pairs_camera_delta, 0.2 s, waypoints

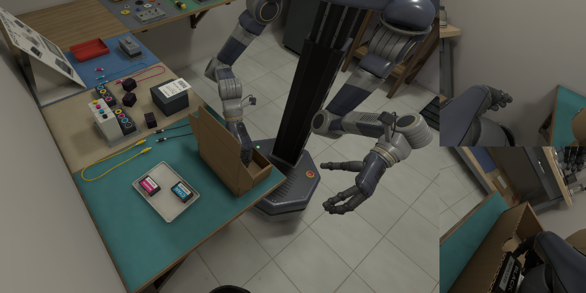R 53 44 876, -29 74 60, 61 63 -48, 49, tips 15 3 124, 15 91 125, 6 43 74, -10 40 64, -22 39 57. L 274 98 653, -79 27 56, 17 -77 61, 96, tips 15 12 123, 21 -106 124, 4 -106 125, -13 -107 122, -28 -104 102. Base. Camera 1562, 1 -62 -78

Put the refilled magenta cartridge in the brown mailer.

R: position x=+1 y=-7 z=-8 grip=+1 thumb thumb_x=+0 thumb_y=+0 thumb_z=+0 index index_x=+0 index_y=+0 index_z=+0 middle middle_x=+0 middle_y=+0 middle_z=+1 ring ring_x=+0 ring_y=+0 ring_z=+2 little little_x=+1 little_y=+0 little_z=+2 | L: position x=+0 y=+0 z=+0 | base forward=+0 left=+0 turn_left=+0.0
